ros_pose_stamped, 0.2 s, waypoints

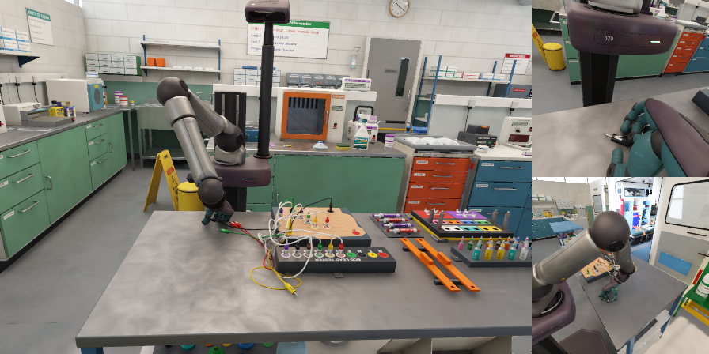R 321 -50 0, -30 -34 -89, -80 60 4, 15, tips 16 25 107, 18 66 107, 6 44 75, -10 40 66, -21 39 59. Base. Camera 1384 43 506, -95 9 -30, 7 100 5
pose: {position: {x: 0.3206, y: -0.0496, z: -0.0003}, orientation: {x: 0.436, y: -0.869, z: 0.086, w: 0.218}}
gripper: {position: 0.0149}
thumb: {thumb_x: 0.0165, thumb_y: 0.0251, thumb_z: 0.1070}
index: {index_x: 0.0176, index_y: 0.0658, index_z: 0.1075}
middle: {middle_x: 0.0058, middle_y: 0.0441, middle_z: 0.0751}
ring: {ring_x: -0.0098, ring_y: 0.0403, ring_z: 0.0662}
little: {little_x: -0.0214, little_y: 0.0390, little_z: 0.0593}
base: {forward: 0.0000, left: 0.0000, turn_left: 0.000}

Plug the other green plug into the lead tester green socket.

pose: {position: {x: 0.3346, y: -0.0389, z: 0.0316}, orientation: {x: 0.465, y: -0.851, z: 0.099, w: 0.223}}
gripper: {position: 0.0135}
thumb: {thumb_x: 0.0165, thumb_y: 0.0271, thumb_z: 0.1070}
index: {index_x: 0.0176, index_y: 0.0658, index_z: 0.1074}
middle: {middle_x: 0.0058, middle_y: 0.0431, middle_z: 0.0751}
little: {little_x: -0.0213, little_y: 0.0387, little_z: 0.0596}
